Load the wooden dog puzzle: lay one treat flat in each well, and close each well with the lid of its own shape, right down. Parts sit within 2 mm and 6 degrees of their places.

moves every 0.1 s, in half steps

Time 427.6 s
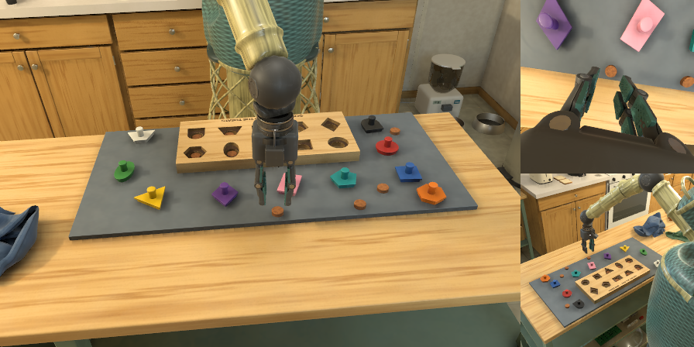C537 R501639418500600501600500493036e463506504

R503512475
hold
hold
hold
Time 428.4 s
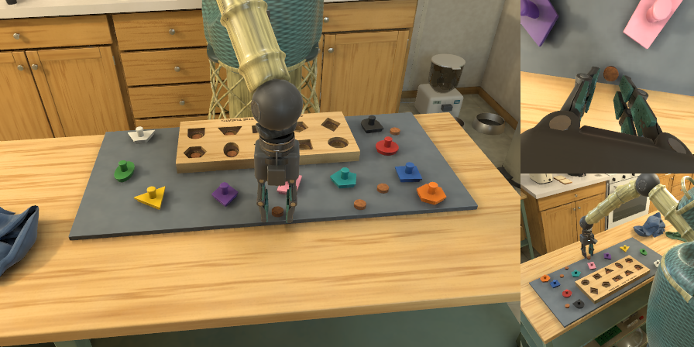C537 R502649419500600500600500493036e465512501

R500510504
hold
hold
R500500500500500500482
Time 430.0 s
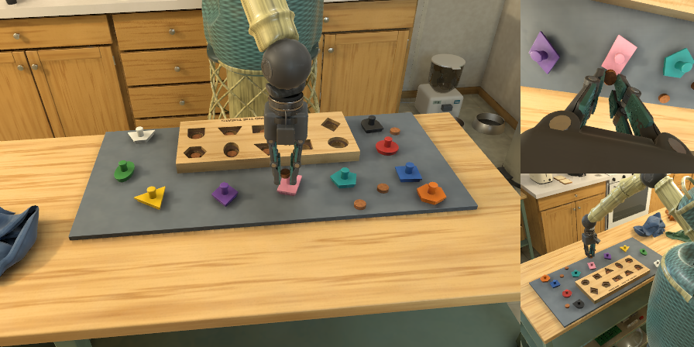C537 R508636437500600499600500493019e468495513

R534486599e521452546
R535496601
R534504599
R533516597e520478530
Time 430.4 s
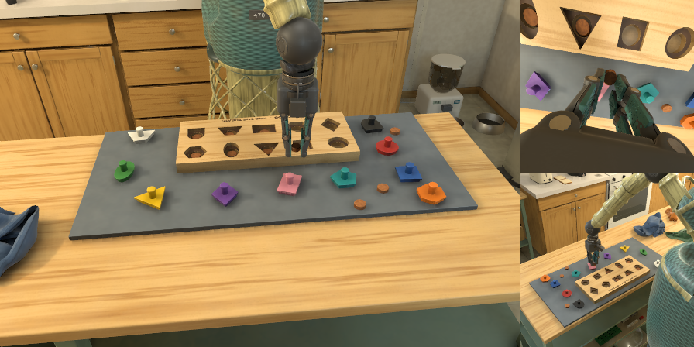C537 R515635458500600499600500493019e475485523

R531526591e509490515
R519532563e501504497
R511532533e493514485
R505520513e491512485
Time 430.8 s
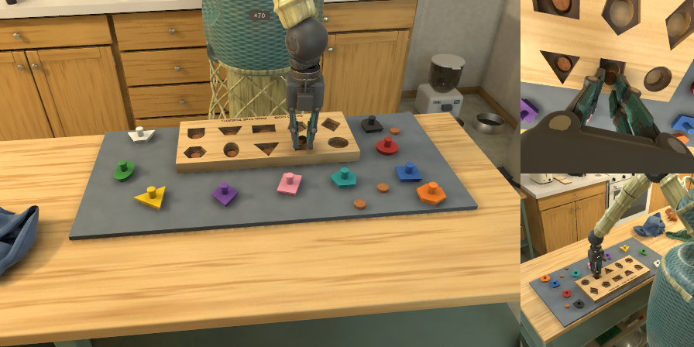C537 R520641472500600499600500493019e476485525

hold
hold
hold
R502508499
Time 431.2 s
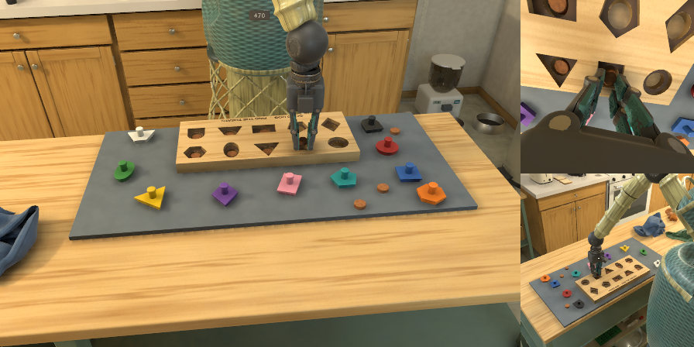C537 R520642472500600500600500493019e475485524

R502514499
R500510500
R498502501500500500512
hold
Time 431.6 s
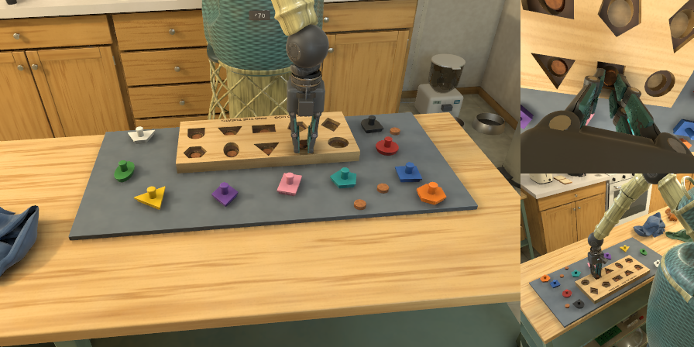C537 R520644472500600500600500493021e476487523

hold
hold
hold
hold
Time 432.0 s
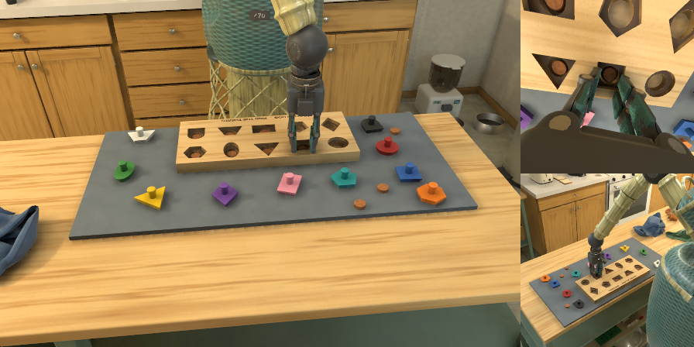C537 R520644472500600500600500493032e476487523

R503484493
R509468483
R521460457
R535462430500500500504
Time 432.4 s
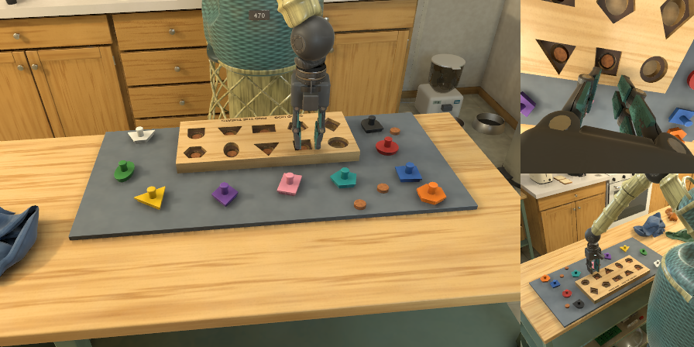C537 R523637466500600500600500493032e475486523

R543472412
R545484408
R546492409e509552457
R546496409e493564446
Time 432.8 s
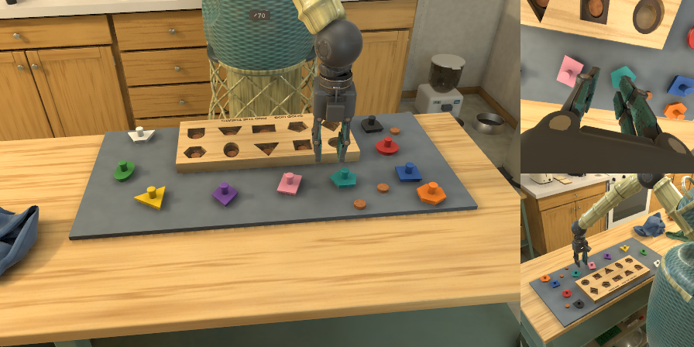C537 R533634446500600501600500493036e476494516

R544504406e497572444
R543512404e511576449
R548518408e509588445
R545522415e510590450
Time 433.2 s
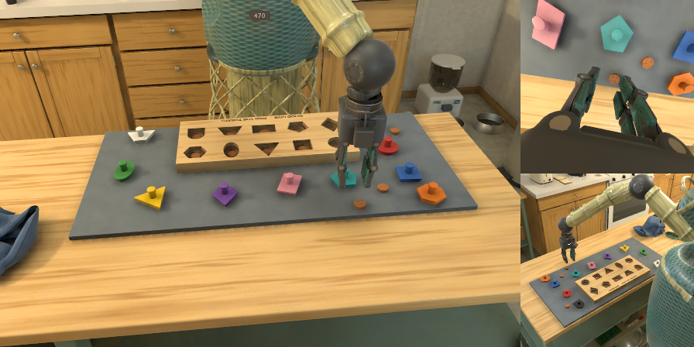C537 R542636426500600501600500493036e477511504

R529526436e514572466
R517526462
R508516486
hold
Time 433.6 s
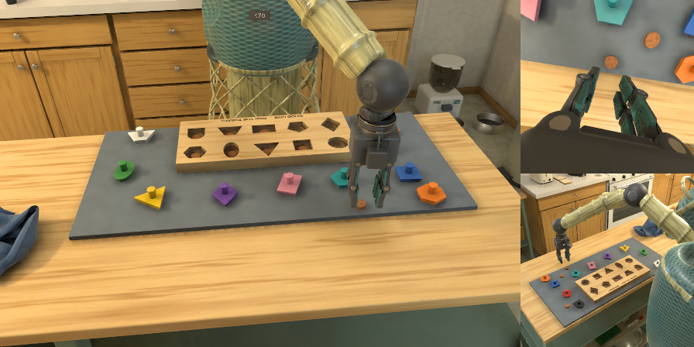C537 R546641419500600501600500493036e479523499

R500500500
hold
R499506503
R500530516e485512490
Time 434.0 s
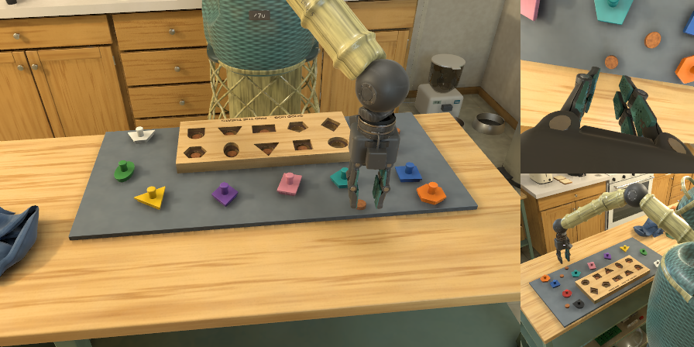C537 R545642419500600500600500493036e479523499

R499554526e482522485
R499550522e491520489
R500528512
R501512506
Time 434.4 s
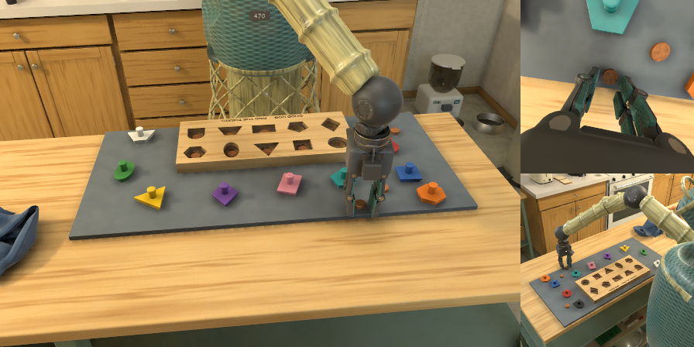C537 R545651423500600500600500493036e477526497

hold
hold
R499498498500500500483
R500498500
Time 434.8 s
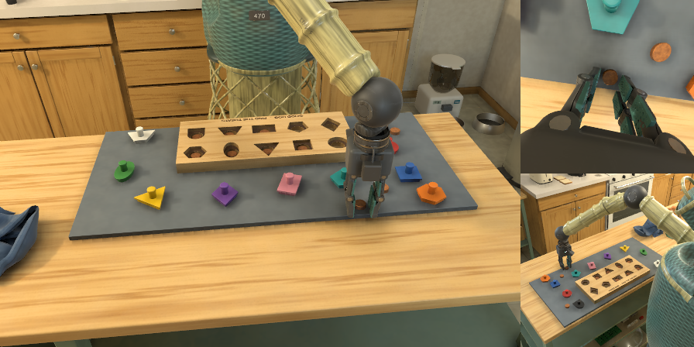C537 R545651423500600500600500493026e477527497

hold
hold
hold
hold
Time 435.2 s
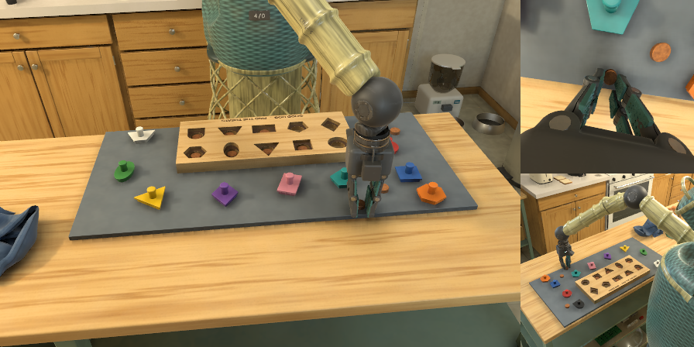C537 R545651423500600500600500493020e477527497

R500478507
R499456517500498500500
R496438544500496500500
R494436576500492500500
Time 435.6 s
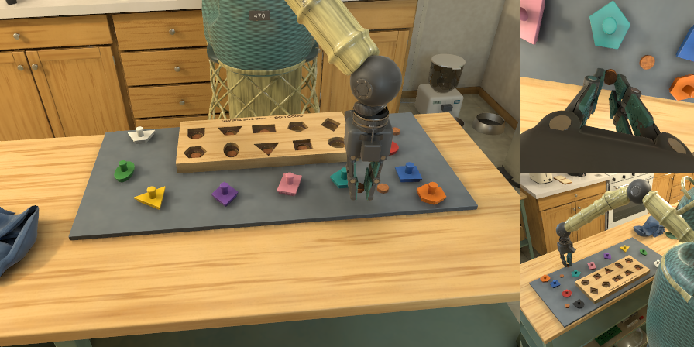C537 R545641430500600500600500495020e476518500

R493448597500490500500e479412543
R494464611501492502500e482420544
R492482615503492501500
R492496615503490501500
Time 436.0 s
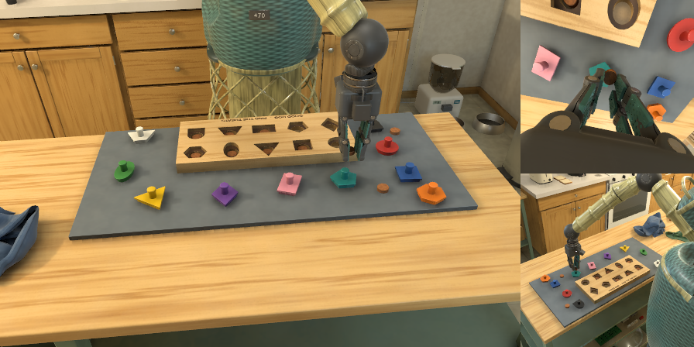C537 R543635453500600499600500502020e472501510

R492512615503490501500
R493524609501492502500
R495534578502494499500e512486516
R497536546502496499500e506506499
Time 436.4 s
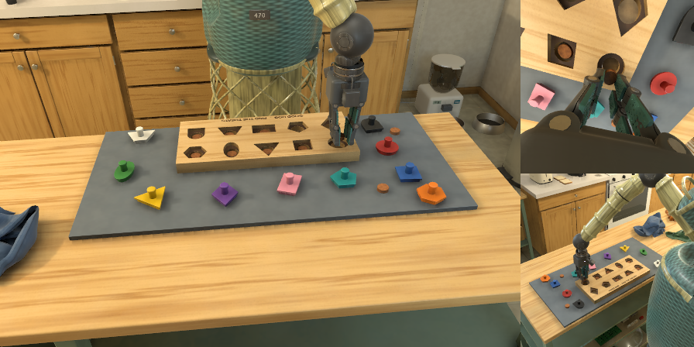C537 R542639471500600499600500507020e475492517

R497524518e503508493
R499508505
hold
hold
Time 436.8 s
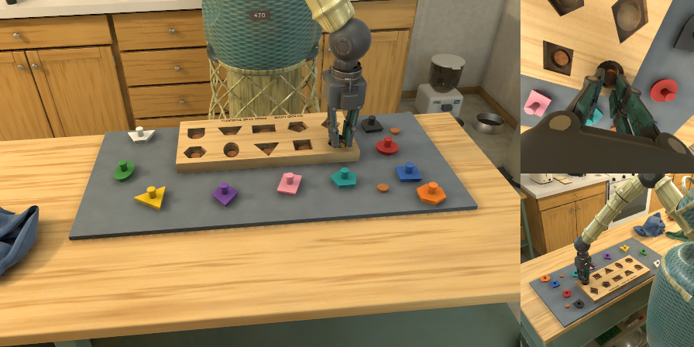C537 R542642474500600500600500508020e476493517

R500508500
R501514502
R503512501
R503504501500500500511
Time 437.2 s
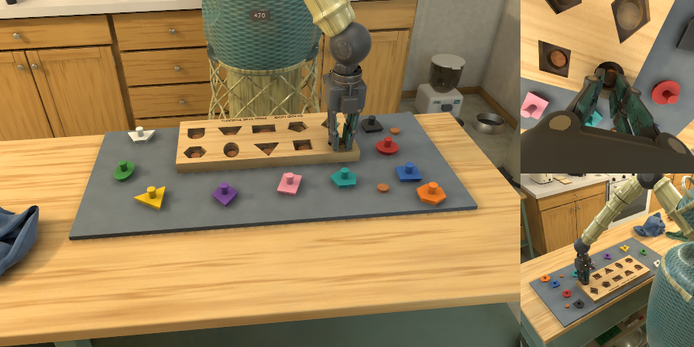C537 R542644474500600500600500508020e477494516

R500500500
hold
hold
hold
